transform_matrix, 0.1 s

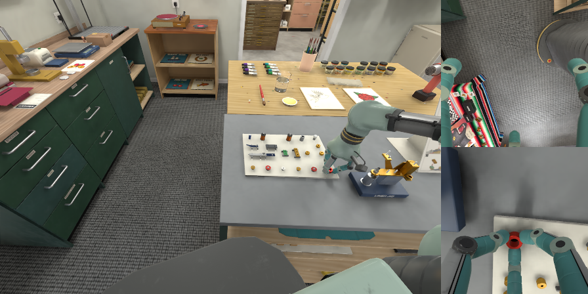R 383 -539 24, 0 0 -100, 70 71 0, 16, tips 0 -16 147, 14 8 146, -14 8 147. L 336 443 397, 0 0 -100, 0 -100 0, 142, tips 0 82 147, 71 -41 147, -71 -41 147. Base. Head -18 45. Camera 101 -26 565, 67 -22 -71, -31 -95 0
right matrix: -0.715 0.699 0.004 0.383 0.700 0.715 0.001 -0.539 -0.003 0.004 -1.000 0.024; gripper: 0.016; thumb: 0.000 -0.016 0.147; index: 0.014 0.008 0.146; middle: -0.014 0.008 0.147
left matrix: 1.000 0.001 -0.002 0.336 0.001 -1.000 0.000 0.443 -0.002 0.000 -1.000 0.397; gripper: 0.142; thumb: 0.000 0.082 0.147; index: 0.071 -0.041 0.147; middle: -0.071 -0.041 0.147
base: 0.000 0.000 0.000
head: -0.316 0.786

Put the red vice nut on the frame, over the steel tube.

right matrix: -0.715 0.699 0.004 0.382 0.699 0.715 0.001 -0.539 -0.003 0.004 -1.000 0.044; gripper: 0.001; thumb: 0.000 -0.008 0.143; index: 0.004 0.001 0.140; middle: -0.003 0.001 0.141
left matrix: 1.000 0.001 -0.001 0.336 0.001 -1.000 -0.001 0.443 -0.001 0.001 -1.000 0.397
head: -0.314 0.786
